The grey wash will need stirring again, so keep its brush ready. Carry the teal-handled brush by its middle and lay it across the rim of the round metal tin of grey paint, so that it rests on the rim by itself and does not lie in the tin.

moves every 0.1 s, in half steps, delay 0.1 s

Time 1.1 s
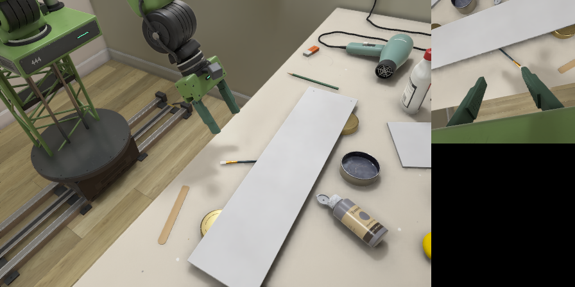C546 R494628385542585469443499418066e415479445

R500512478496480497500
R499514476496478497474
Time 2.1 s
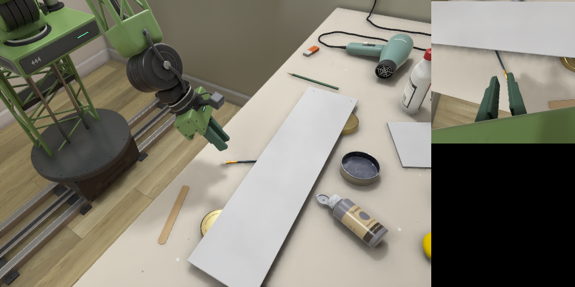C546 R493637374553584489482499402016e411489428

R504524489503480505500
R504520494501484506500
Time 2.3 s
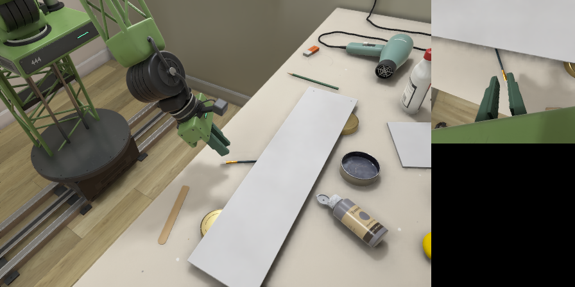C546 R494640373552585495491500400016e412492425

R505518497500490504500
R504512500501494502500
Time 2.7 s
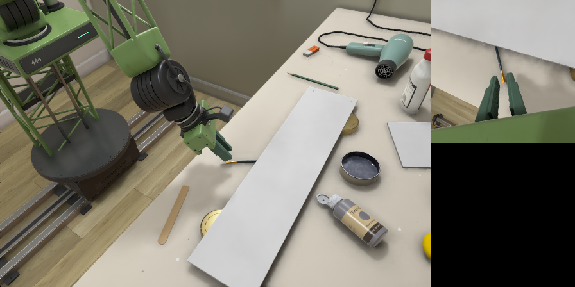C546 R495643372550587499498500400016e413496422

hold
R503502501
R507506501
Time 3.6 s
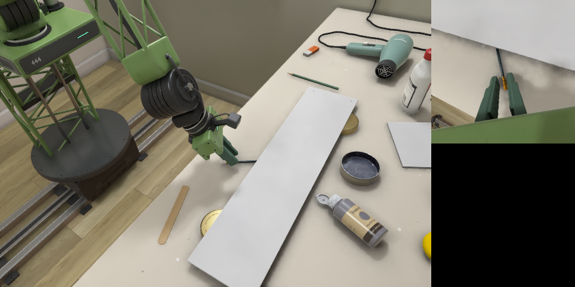C546 R498649373550587499498500400016e417501421

R506512499
hold
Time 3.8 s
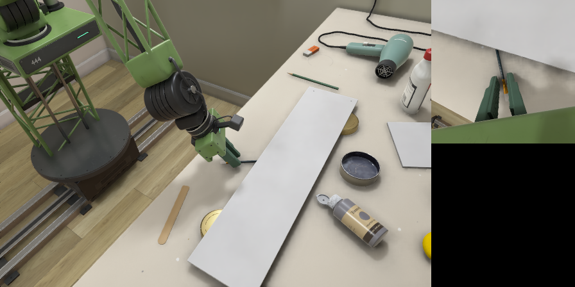C546 R500651373550587499498500400016e418503421

hold
hold
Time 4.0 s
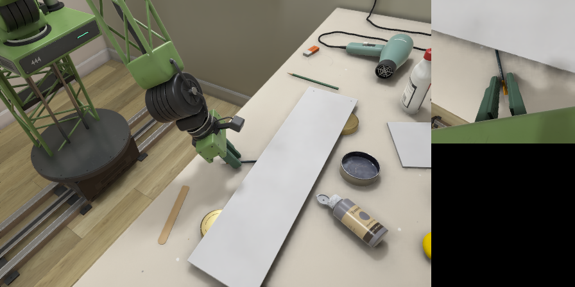C546 R500651373550587499498500400016e419503421

R502504499500498500484
hold
R502504499500500500500
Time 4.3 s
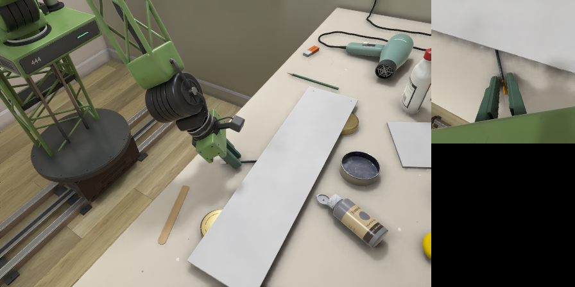C546 R500651373550587499499500400016e419503421

R501500502
hold
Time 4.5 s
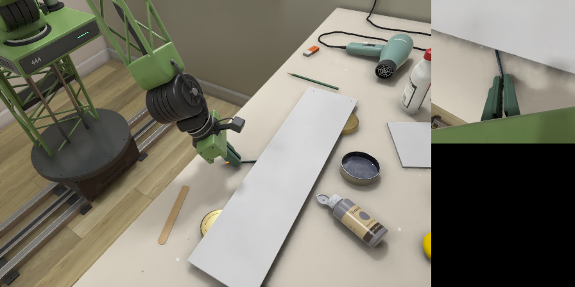C546 R500651373549587500499500400005e419504421

hold
hold
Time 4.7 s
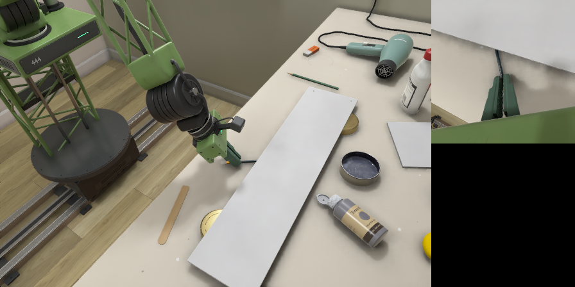C546 R500651373549587499499500400005e419504421

hold
hold
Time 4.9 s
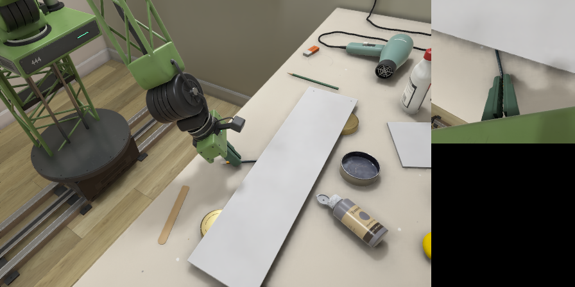C546 R500651373550587499499500400004e419503421

hold
R487500500
R470500499
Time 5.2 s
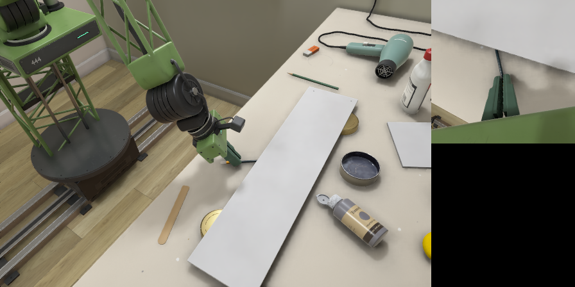C546 R500651373550587499499500400004e419503421

R453500499
R440500501
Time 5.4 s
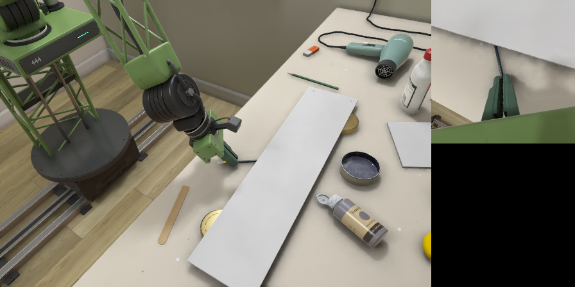C546 R497651373550587499499500400004e417502420

R431500501
R429500502
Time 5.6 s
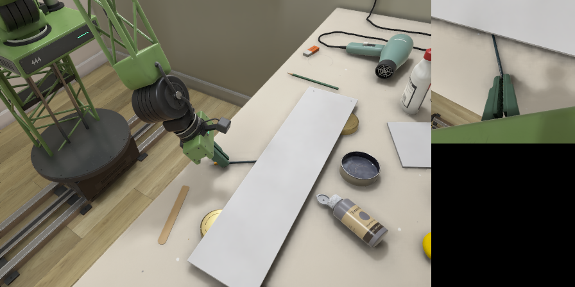C546 R491651373550587499499500400004e414500419

R438500502
R450500503
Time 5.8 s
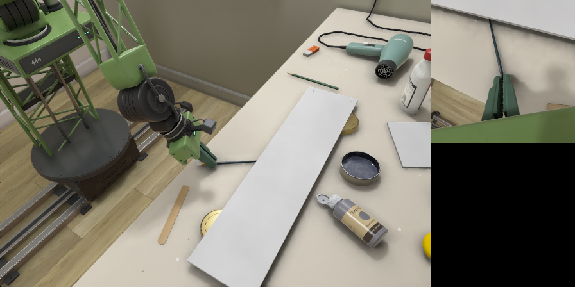C546 R483651373550587499499500400004e410498418

R462502501
R473500500500500500511
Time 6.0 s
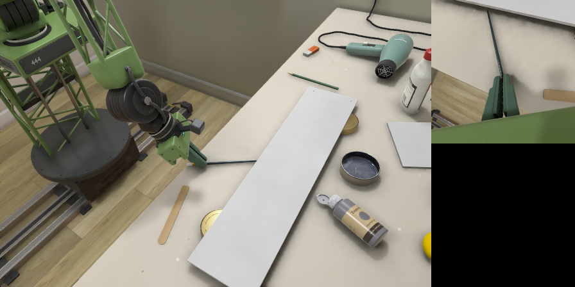C546 R478651373550587499499500400004e408496417

R488500499
R496500500
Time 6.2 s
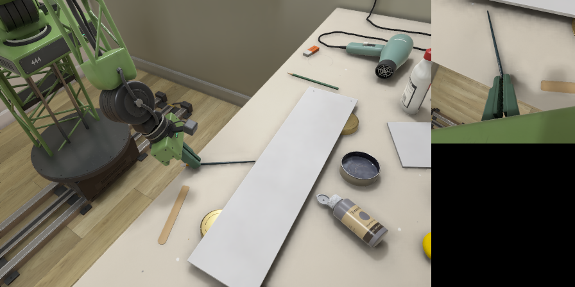C546 R475651373550587499499500400006e406496416

hold
hold
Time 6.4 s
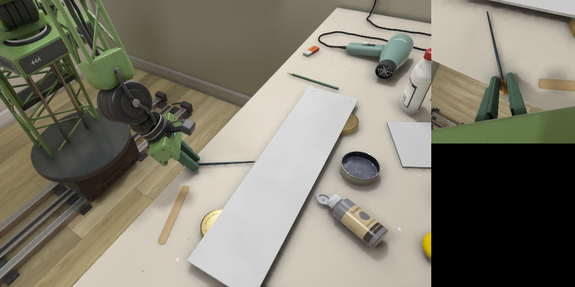C546 R474651373550587499499500400017e405495416

hold
R511498504
R524494504
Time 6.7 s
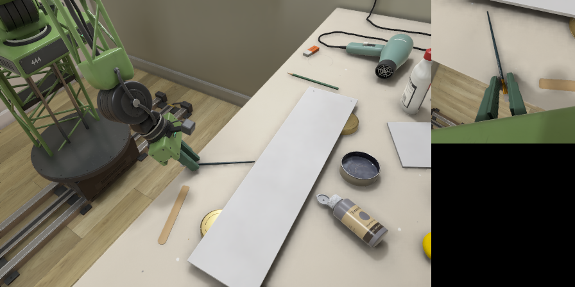C546 R474651373550587499499500400017e405495416

R543494501
R550496497501500497500
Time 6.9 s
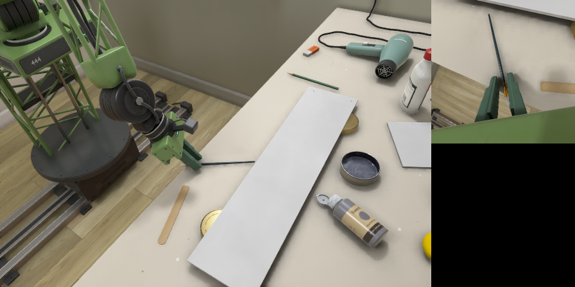C546 R476650373550587499499500400017e407495417

R550500497
R542502499
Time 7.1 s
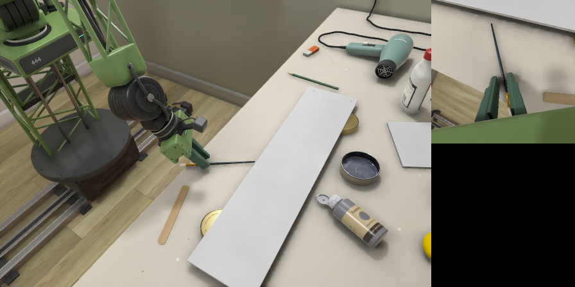C546 R482650373550586500499500400017e409497418

R530506501499500498500
R520508499
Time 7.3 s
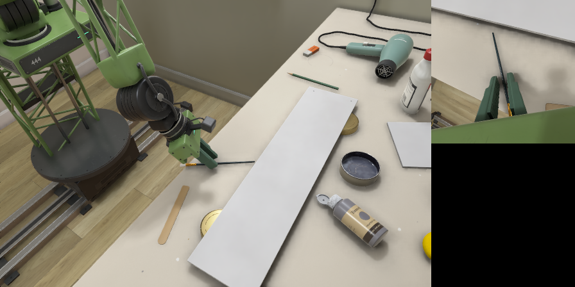C546 R486650373551586500499500400017e411498419

hold
hold
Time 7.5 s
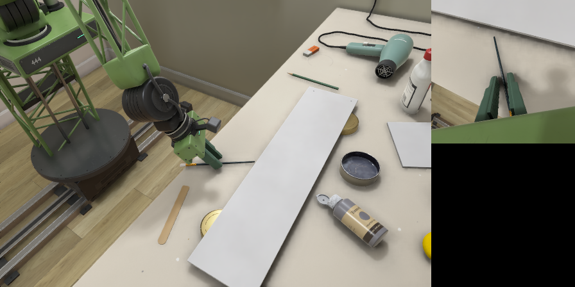C546 R489651373551586500499500400017e413499419

hold
R502502499500500500492
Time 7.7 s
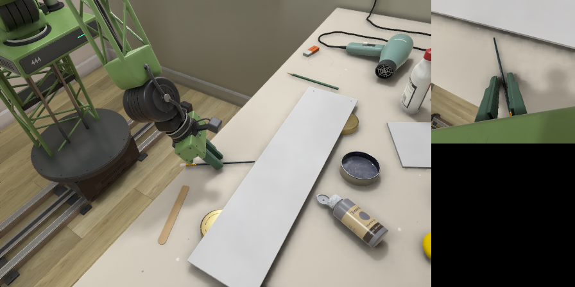C546 R489651373551586499499500400017e413499419

R502502499500500500492
R500502500500500500486
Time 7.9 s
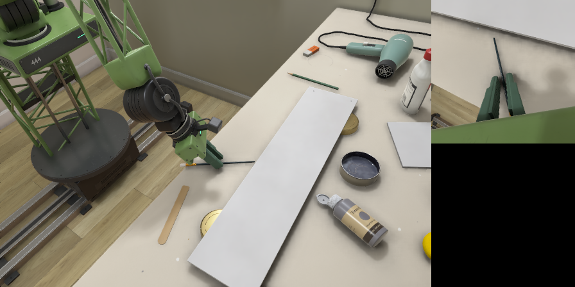C546 R489651373551586499499500400009e413500419

hold
hold
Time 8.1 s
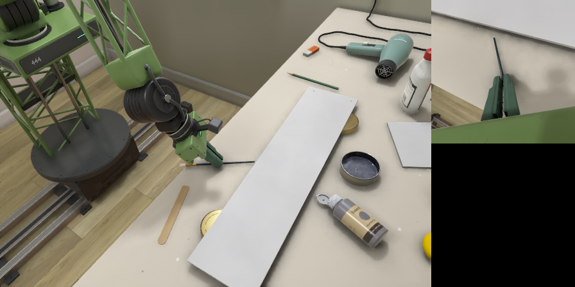C546 R489651373551586500499500400005e413500419

hold
hold
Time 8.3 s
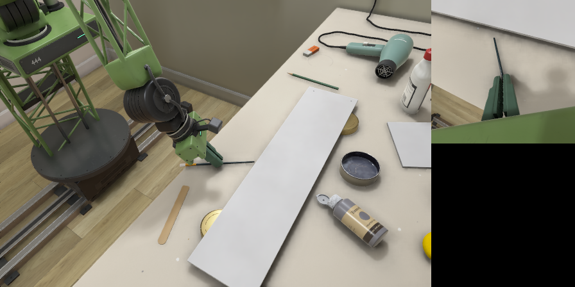C546 R489651373551586499499500400004e413500419

hold
hold
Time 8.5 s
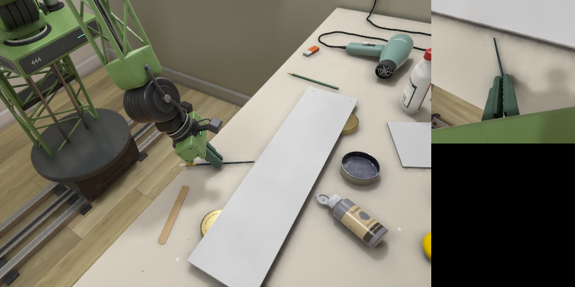C546 R489651373551586499499500400004e413500419

hold
R498484501
R497466499
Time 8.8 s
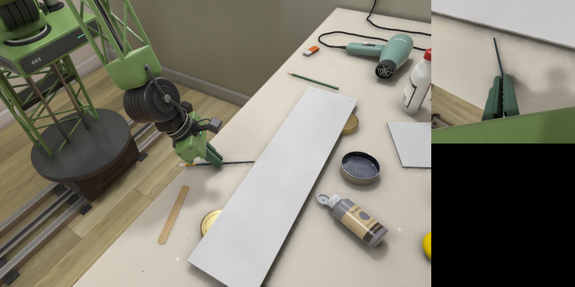C546 R489651373551586499499500400004e413500419

R513446496
R538438492
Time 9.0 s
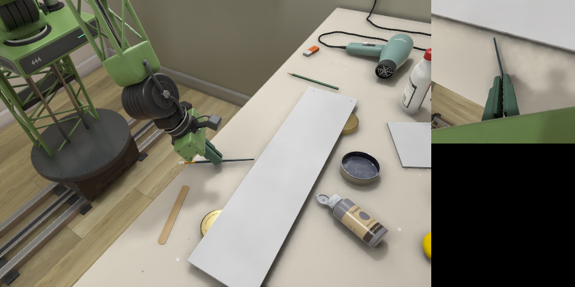C546 R489647373551586499499500400004e412497420

R571442489
R593454485
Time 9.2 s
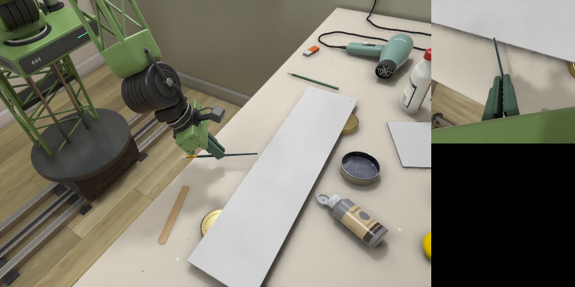C546 R492641372551586500499500400004e411494422

R607472482
R609476481
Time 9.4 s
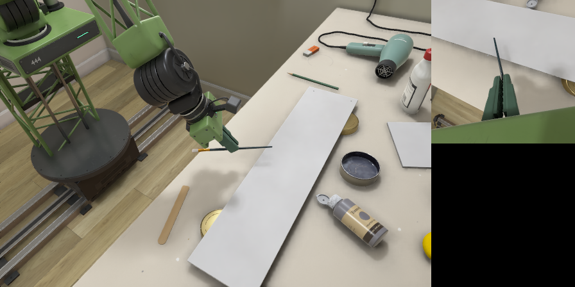C546 R502636371551586500499500400004e414495424

R612484482
R614492481
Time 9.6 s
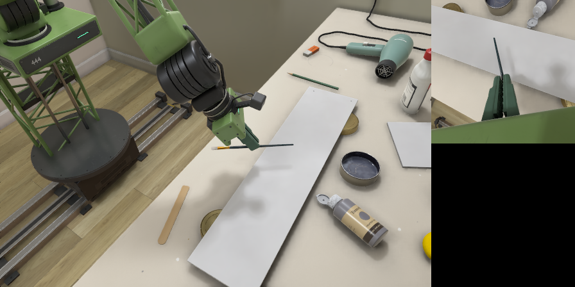C546 R513633369551586500499500400004e419499425

R614494481
R612496482
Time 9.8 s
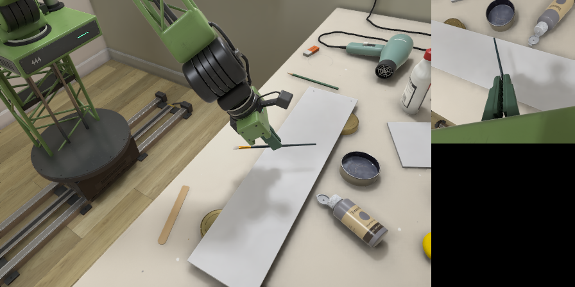C546 R525632367550586500499500400004e425506426

R612504482
R612506482
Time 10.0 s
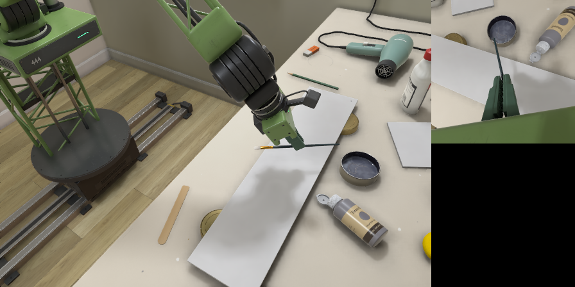C546 R537632365550586500499500400004e431513426

R607510482
R598514485
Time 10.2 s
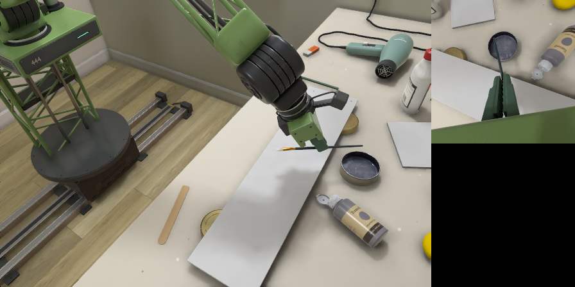C546 R549632363550586500499500400004e437523426

R581520489
R564520489
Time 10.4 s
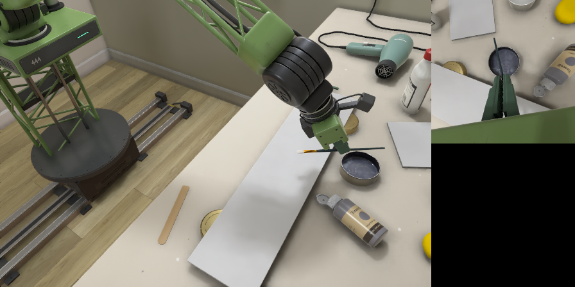C546 R560634361550586500499500400004e443534425

R543520492
R525518496
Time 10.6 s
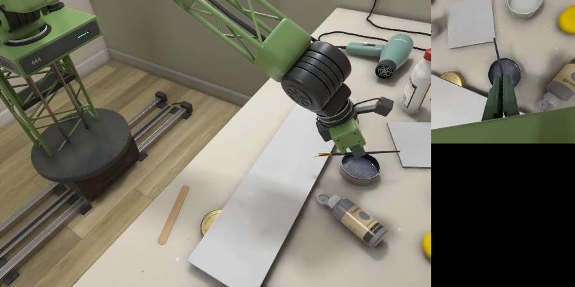C546 R567636360551586500499500400004e446543425

R511510499
hold
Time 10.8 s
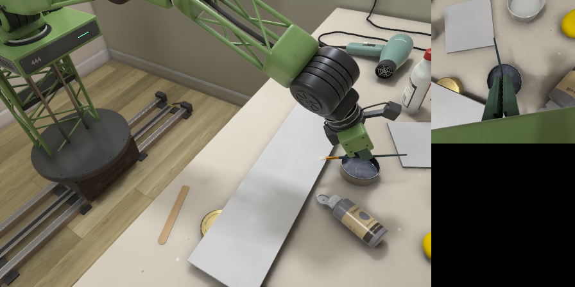C546 R570638360551586499499500400004e448548424

hold
R500500500
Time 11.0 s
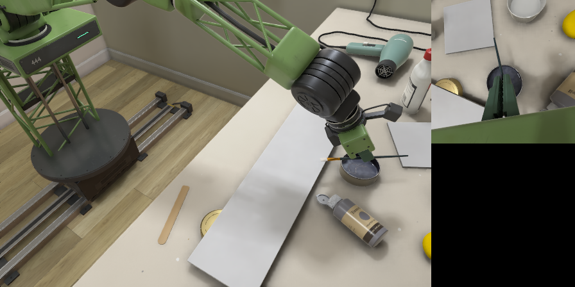C546 R570638359551586499499500400004e448549424

R501502502
R501510502
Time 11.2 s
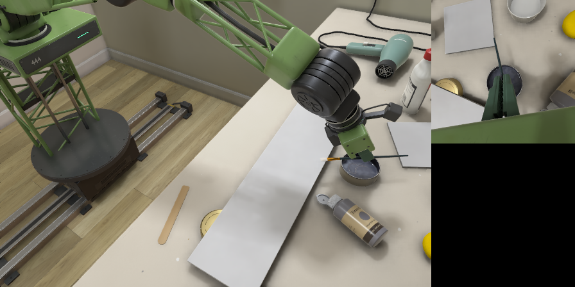C546 R570638359551586499499500400004e448549424

R502518504
R502526504
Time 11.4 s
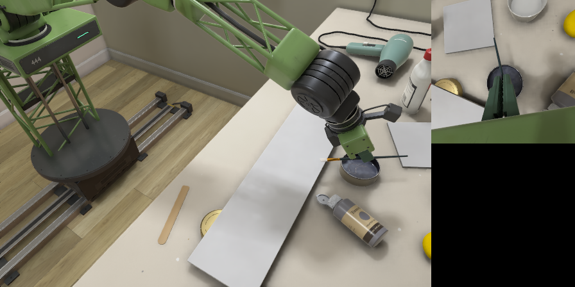C546 R570639360551586499499500400004e449549424

R499524503
R498520501
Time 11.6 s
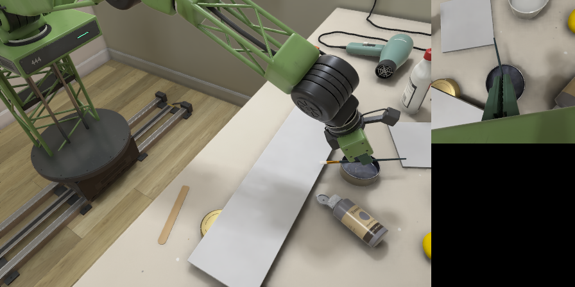C546 R570642360551586499499500400004e449551424

R500514500
hold
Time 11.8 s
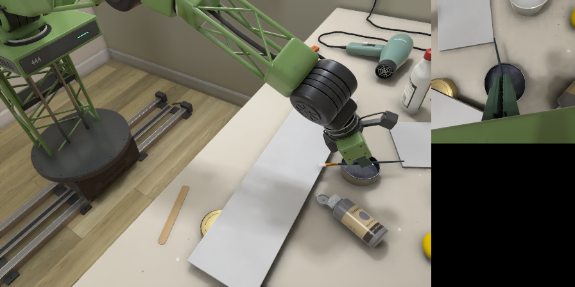C546 R570644360551586500499500400004e449551424

hold
hold
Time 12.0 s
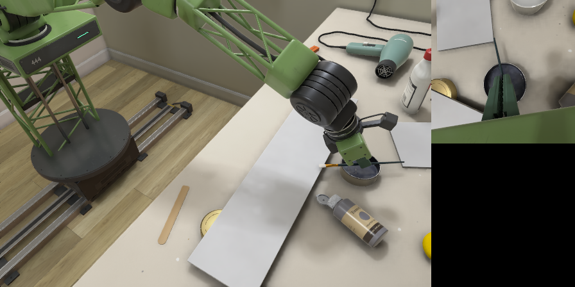C546 R570644360551586499499500400004e449552424

hold
R500500500500500500522
